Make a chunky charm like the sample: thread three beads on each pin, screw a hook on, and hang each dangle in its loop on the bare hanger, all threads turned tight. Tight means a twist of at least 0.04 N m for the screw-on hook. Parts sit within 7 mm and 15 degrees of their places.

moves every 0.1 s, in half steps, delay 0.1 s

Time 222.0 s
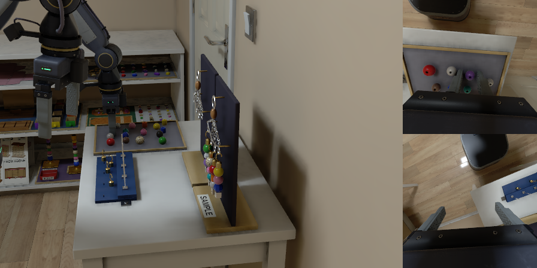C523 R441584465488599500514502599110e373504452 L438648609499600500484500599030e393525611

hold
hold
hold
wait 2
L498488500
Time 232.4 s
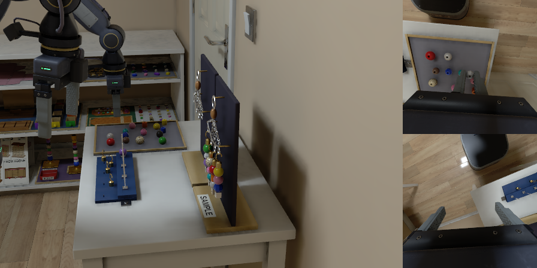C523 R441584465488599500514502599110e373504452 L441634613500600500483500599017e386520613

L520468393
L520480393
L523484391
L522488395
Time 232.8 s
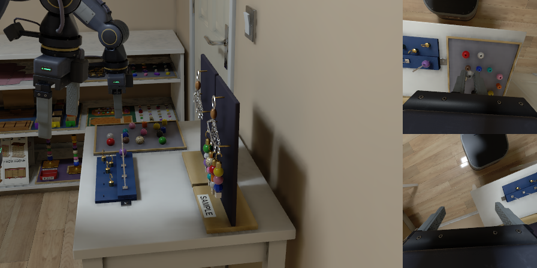C523 R441584465488599500514502599110e373504452 L446627590500600500483500599017e388517603

L522492395
L520496403
L517496415
L512496439
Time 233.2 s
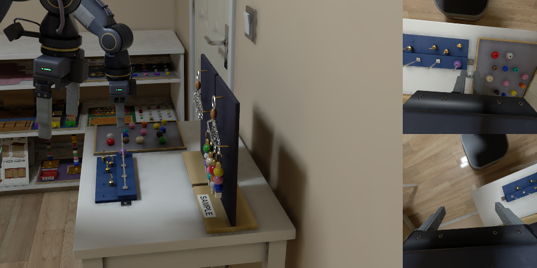C523 R441584464488599500514502599110e373504452 L451626569500600500484500599017e394518592

L506498462
L503500484
hold
hold
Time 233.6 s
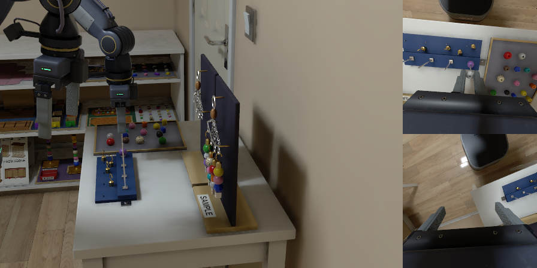C523 R441584464488599500514502599110e373504452 L453626561500600500483500599017e396519586

hold
hold
hold
L498498504
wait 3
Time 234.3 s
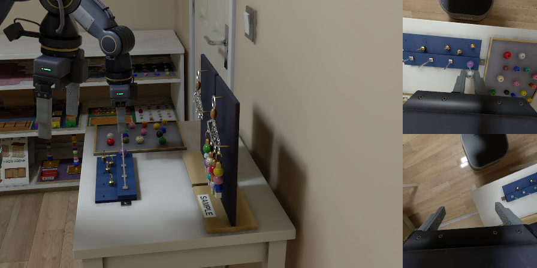C523 R441584464488599500514502599110e373504452 L453626562500600500483500599017e396519587

L498506500
L498512500
L498520502e512510503
L498528502e516514503
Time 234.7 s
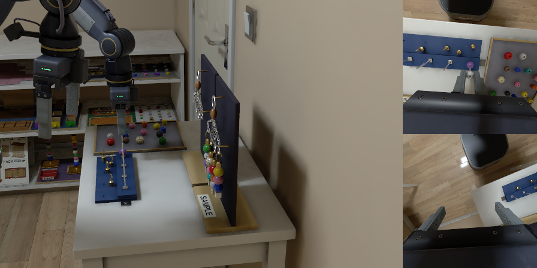C523 R441584464488599500514502599110e373504452 L453628562500600500484500599017e397519586

L498538500e520518497
L498544500e522520493
L498536502e518518495
L498522502e512512497
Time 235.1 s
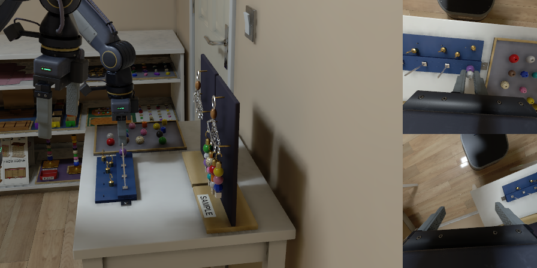C523 R441584464488599500514502599110e373504452 L452636562500600500484500599017e401523586

L498510500e506506498
Le502502500
hold
hold
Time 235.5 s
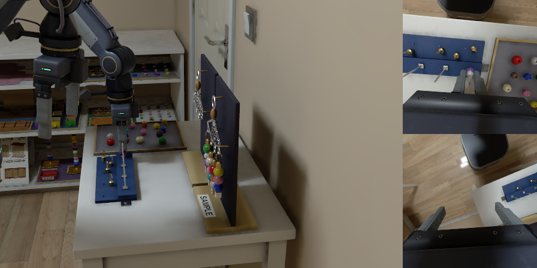C523 R441584464488599500514502599110e373504452 L453639562500600500483500599017e402524586

hold
L498498502500500500510
hold
hold
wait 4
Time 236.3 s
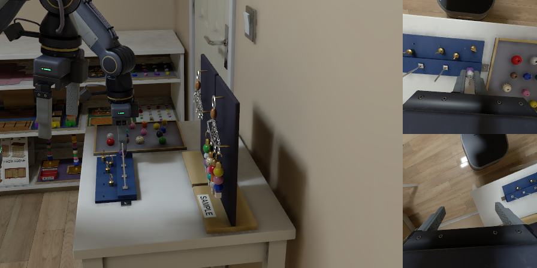C523 R441584464488599500514502599110e373504452 L452638562500600500483500599023e402524586

hold
L498494500
L498482500
L500462502
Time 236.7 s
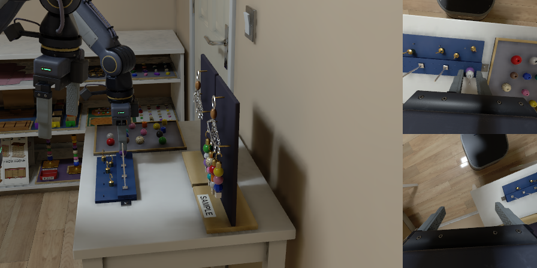C523 R441584464488599500514502599110e373504452 L452638562500600500483500599027e402524586

L500442502
L505432510
L517438523
L532456540500500500508
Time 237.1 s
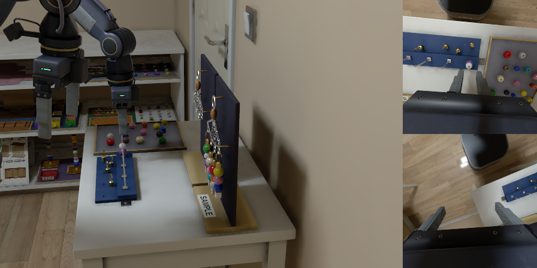C523 R441584464488599500514502599110e373504452 L454626563500600500484500599027e397520588

L547476559
L556496573
L561510578
L562526576
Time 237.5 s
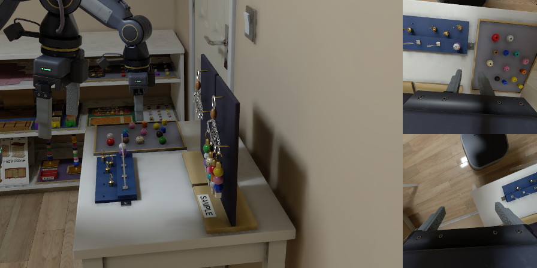C523 R441584464488599500514502599110e373504452 L464622576500600500484500599035e398522593

L554542569
L541558555
L526566536
L513558517
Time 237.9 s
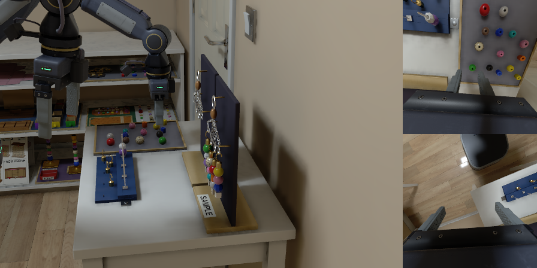C523 R441584465488599500514502599110e373504452 L475632589499600500484500599035e407532597

L504542506
L500522502
hold
hold
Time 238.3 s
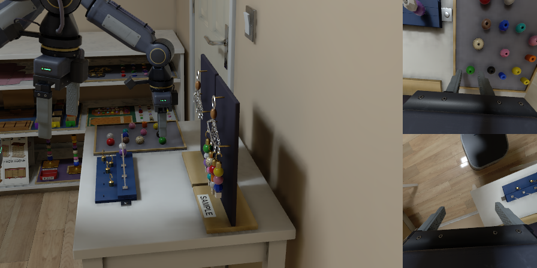C523 R441584464488599500514502599110e373504452 L476640591500600500484500599035e411538598

hold
L498500500
hold
L498506502
L498512502
L500524502
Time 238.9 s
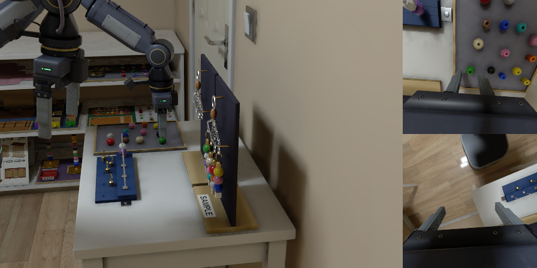C523 R441584464488599500514502599110e373504452 L476641591500600500484500599035e411539598

L500530502
L498528502
L498518500
L498508500
